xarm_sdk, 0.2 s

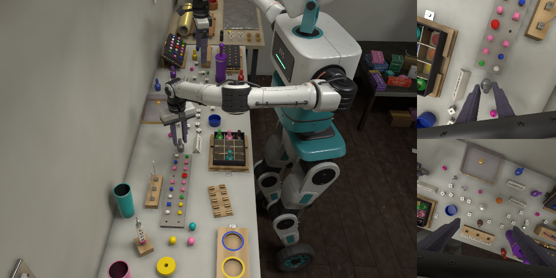R 379 -340 262, 0 0 -100, 0 -100 0, 128. L 521 -13 56, -1 0 -100, 96 27 0, 30. Base. Camera 578 1018 1029, -12 -72 -69, -99 17 0
right.set_servo_cartesian([378.9, -339.8, 261.6, -180.0, 0.0, 0.0])
right.set_gripper_position(850)
left.set_servo_cartesian([521.4, -12.5, 55.9, -179.8, -0.2, 105.7])
left.set_gripper_position(200)
base.move(0.0, 0.0, 0.0)

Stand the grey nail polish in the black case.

right.set_servo_cartesian([378.9, -339.9, 261.8, -180.0, 0.0, 0.0])
left.set_servo_cartesian([521.4, -12.5, 56.1, -179.7, -0.2, 105.7])
left.set_gripper_position(1)
